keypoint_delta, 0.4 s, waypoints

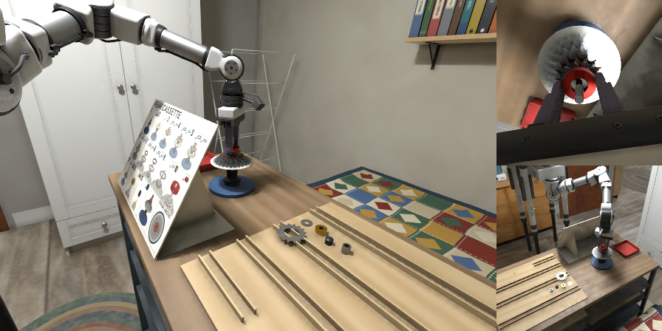R -42 233 730, 0 100 -1, -25 -1 -97, 43. Base. Camera 377, 1 38 93, 100 -3 0

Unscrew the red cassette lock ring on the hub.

R500500500503500511497500488 B500500500
